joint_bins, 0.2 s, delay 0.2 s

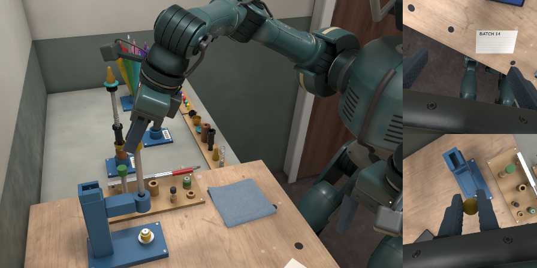R joints 120 8 -111 47 -80 89 -115, 645 -136 1080, 36 -21 -91, -51 -86 0, 20. L joints 126 46 -107 98 -64 97 -130, 443 224 1030, 0 0 -100, 0 -100 0, 110. Torso joints 287. Base. Camera 824 343 1440, -46 -68 -57, -83 55 1

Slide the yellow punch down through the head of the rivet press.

128 128 128 129 128 128 129 23 128 128 128 128 128 128 128 255 128 128 128 128
